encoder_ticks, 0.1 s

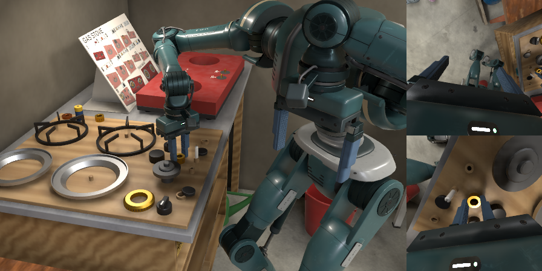R joints 73 52 -88 127 -105 87 -27, 344 -177 34, 0 1 -100, 98 20 0, 27. L joints 117 70 -87 127 -65 106 -107, 315 272 269, 0 0 -100, 22 -98 0, 110. Torso joints 350. Base. Camera 699 643 586, -41 -78 -48, -89 46 0
2874,2643,1045,3489,849,3033,1741,27,3384,2843,1055,3491,1314,3259,835,110,350,0,0,2048

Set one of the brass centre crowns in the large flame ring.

2887,2657,1057,3498,869,3043,1733,0,3384,2843,1055,3491,1314,3259,836,110,350,0,0,2048
